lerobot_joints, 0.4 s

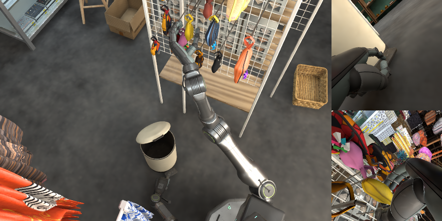R joints 122 39 39 146 61 94, 662 -549 1285, 6 -94 34, 99 9 6, 56, tips 18 19 148, 25 93 149, 5 93 149, -15 93 145, -33 96 130. L joints 45 -13 25 56 -49 -92, 664 -155 3, 10 -29 -95, -18 94 -30, 0, tips 39 -93 113, 34 -139 138, 6 -48 76, -11 -45 70, -26 -45 65. Torso joints 95. Camera 299 206 2194, 27 -37 -89, -88 -47 -7
{"right_j1.pos": 121.7, "right_j2.pos": 38.8, "right_j3.pos": 39.3, "right_j4.pos": 146.4, "right_j5.pos": 61.1, "right_j6.pos": 94.2, "right_grip.pos": 49, "right_thumb_x.pos": 17.9, "right_thumb_y.pos": 18.8, "right_thumb_z.pos": 148.2, "right_index_x.pos": 24.9, "right_index_y.pos": 92.7, "right_index_z.pos": 149.0, "right_middle_x.pos": 4.8, "right_middle_y.pos": 92.8, "right_middle_z.pos": 149.0, "right_ring_x.pos": -14.7, "right_ring_y.pos": 93.3, "right_ring_z.pos": 144.7, "right_little_x.pos": -32.9, "right_little_y.pos": 95.6, "right_little_z.pos": 130.2, "left_j1.pos": 45.3, "left_j2.pos": -12.7, "left_j3.pos": 25.1, "left_j4.pos": 56.5, "left_j5.pos": -48.8, "left_j6.pos": -92.2, "left_grip.pos": 0, "left_thumb_x.pos": 38.7, "left_thumb_y.pos": -92.7, "left_thumb_z.pos": 112.6, "left_index_x.pos": 34.1, "left_index_y.pos": -139.2, "left_index_z.pos": 137.8, "left_middle_x.pos": 6.4, "left_middle_y.pos": -48.0, "left_middle_z.pos": 76.2, "left_ring_x.pos": -11.4, "left_ring_y.pos": -44.9, "left_ring_z.pos": 70.2, "left_little_x.pos": -26.2, "left_little_y.pos": -44.9, "left_little_z.pos": 64.7, "t1.pos": 95.5}

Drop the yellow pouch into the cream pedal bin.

{"right_j1.pos": 122.2, "right_j2.pos": 39.2, "right_j3.pos": 38.0, "right_j4.pos": 146.5, "right_j5.pos": 60.3, "right_j6.pos": 94.3, "right_grip.pos": 49, "right_thumb_x.pos": 18.2, "right_thumb_y.pos": 18.7, "right_thumb_z.pos": 148.0, "right_index_x.pos": 24.8, "right_index_y.pos": 92.4, "right_index_z.pos": 149.1, "right_middle_x.pos": 4.8, "right_middle_y.pos": 92.9, "right_middle_z.pos": 149.1, "right_ring_x.pos": -14.8, "right_ring_y.pos": 93.7, "right_ring_z.pos": 144.6, "right_little_x.pos": -32.3, "right_little_y.pos": 96.0, "right_little_z.pos": 130.2, "left_j1.pos": 45.8, "left_j2.pos": -13.4, "left_j3.pos": 24.3, "left_j4.pos": 52.4, "left_j5.pos": -47.4, "left_j6.pos": -89.9, "left_grip.pos": 0, "left_thumb_x.pos": 38.7, "left_thumb_y.pos": -92.6, "left_thumb_z.pos": 112.6, "left_index_x.pos": 34.0, "left_index_y.pos": -125.5, "left_index_z.pos": 144.6, "left_middle_x.pos": 6.3, "left_middle_y.pos": -47.6, "left_middle_z.pos": 76.7, "left_ring_x.pos": -11.4, "left_ring_y.pos": -44.5, "left_ring_z.pos": 70.4, "left_little_x.pos": -25.9, "left_little_y.pos": -45.0, "left_little_z.pos": 65.4, "t1.pos": 95.1}
